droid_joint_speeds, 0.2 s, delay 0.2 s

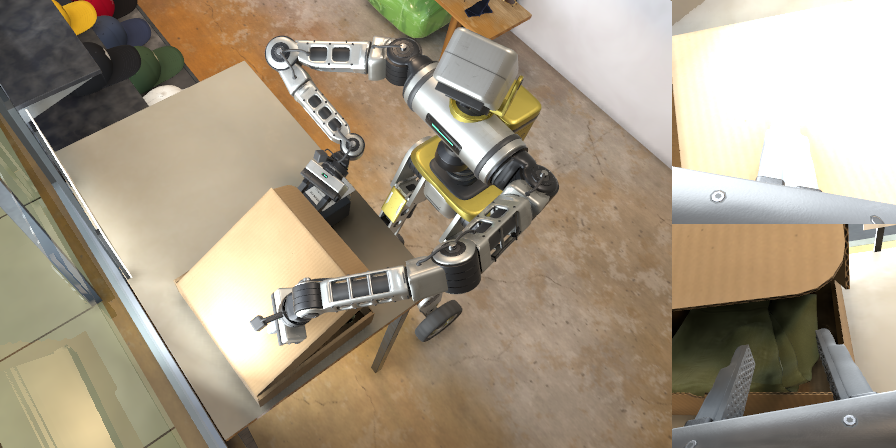R joints 81 48 -118 140 -12 -79 -76, 427 -116 145, 91 21 -37, 22 -98 0, 53. L joints 104 14 -126 53 -54 53 5, 649 103 155, 29 -23 -93, -41 -91 10, 0. Torso joints 454. Base. Camera 825 475 1403, -32 -36 -88, -81 59 5

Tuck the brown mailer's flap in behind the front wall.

[0.04, -0.58, 0.33, 0.02, 0.87, -0.62, 0.11, 0.45, -0.01, 0.01, -0.02, 0.06, -0.02, -0.06, 0.04, 1.00, 0.006, 0.000, 0.000, 0.00]
